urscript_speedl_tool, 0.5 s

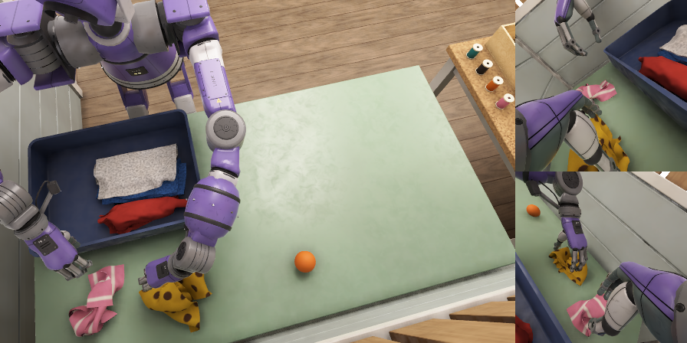R -433 868 123, 1 100 0, 58 0 -82, 42, tips 15 18 124, 21 75 125, 4 75 125, -12 76 122. L -237 967 92, 0 100 0, 96 0 28, 96, tips 15 9 124, 21 -99 125, 4 -103 125, -12 -103 122. Base. Camera 1040, 1 93 37, 100 -1 0

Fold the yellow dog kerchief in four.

speedl(in_tool([0.000, 0.000, 0.000, 0.00, 0.00, 0.00]), a=5) # right
rq_move(142) # right
set_thumb([0.000, 0.000, 0.000]) # right
set_index([0.000, 0.000, 0.000]) # right
set_middle([0.000, 0.000, 0.000]) # right
set_ring([0.000, 0.000, 0.000]) # right
speedl(in_tool([-0.001, 0.001, 0.013, 0.00, 0.00, 0.00]), a=5) # left
rq_move(123) # left
set_thumb([0.000, -0.041, 0.001]) # left
set_index([0.000, 0.038, 0.001]) # left
set_middle([0.000, 0.039, 0.000]) # left
set_ring([0.000, 0.039, -0.001]) # left
set_base([0.000, 0.000, 0.000])
